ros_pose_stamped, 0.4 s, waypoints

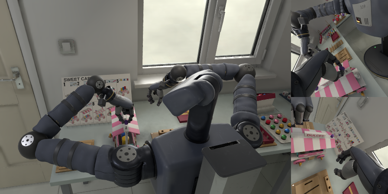R 470 -19 262, 0 0 -100, 82 57 0, 22, tips 15 28 125, 23 66 125, 6 65 125, -10 40 66, -22 39 59. L 364 158 261, -1 -6 -100, 13 99 -6, 3, tips 15 -33 124, 16 -59 125, 7 -44 63, -10 -42 56, -22 -41 51. Base. Camera -391 323 868, 81 -27 -53, -30 -95 2
right_pose: {position: {x: 0.4698, y: -0.0193, z: 0.2619}, orientation: {x: 0.463, y: 0.886, z: 0.002, w: 0.001}}
right_gripper: {position: 0.0223}
right_thumb: {thumb_x: 0.0149, thumb_y: 0.0283, thumb_z: 0.1245}
right_index: {index_x: 0.0232, index_y: 0.0657, index_z: 0.1254}
right_middle: {middle_x: 0.0065, middle_y: 0.0654, middle_z: 0.1253}
right_ring: {ring_x: -0.0098, ring_y: 0.0401, ring_z: 0.0658}
right_little: {little_x: -0.0216, little_y: 0.0393, little_z: 0.0593}
left_pose: {position: {x: 0.3638, y: 0.1583, z: 0.2614}, orientation: {x: -0.063, y: -0.998, z: 0.031, w: 0.001}}
left_gripper: {position: 0.0034}
left_thumb: {thumb_x: 0.0152, thumb_y: -0.0331, thumb_z: 0.1240}
left_index: {index_x: 0.0161, index_y: -0.0586, index_z: 0.1254}
left_middle: {middle_x: 0.0068, middle_y: -0.0443, middle_z: 0.0627}
left_ring: {ring_x: -0.0097, ring_y: -0.0420, ring_z: 0.0561}
left_little: {little_x: -0.0217, little_y: -0.0411, little_z: 0.0513}
base: {forward: 0.0000, left: 0.0000, turn_left: 0.000}

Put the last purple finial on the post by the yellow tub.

right_pose: {position: {x: 0.4700, y: -0.0192, z: 0.2619}, orientation: {x: 0.463, y: 0.886, z: 0.002, w: 0.001}}
right_gripper: {position: 0.0222}
right_thumb: {thumb_x: 0.0152, thumb_y: 0.0276, thumb_z: 0.1245}
right_index: {index_x: 0.0233, index_y: 0.0656, index_z: 0.1254}
right_middle: {middle_x: 0.0064, middle_y: 0.0649, middle_z: 0.1252}
right_ring: {ring_x: -0.0099, ring_y: 0.0402, ring_z: 0.0657}
right_little: {little_x: -0.0214, little_y: 0.0396, little_z: 0.0590}
left_pose: {position: {x: 0.3645, y: 0.1587, z: 0.2529}, orientation: {x: -0.062, y: -0.998, z: 0.032, w: 0.002}}
left_gripper: {position: 0.0000}
left_thumb: {thumb_x: 0.0163, thumb_y: -0.0444, thumb_z: 0.1210}
left_index: {index_x: 0.0178, index_y: -0.0472, index_z: 0.1217}
left_middle: {middle_x: 0.0067, middle_y: -0.0443, middle_z: 0.0633}
left_ring: {ring_x: -0.0098, ring_y: -0.0421, ring_z: 0.0557}
left_little: {little_x: -0.0212, little_y: -0.0409, little_z: 0.0519}
base: {forward: -0.0002, left: 0.0000, turn_left: 0.000}
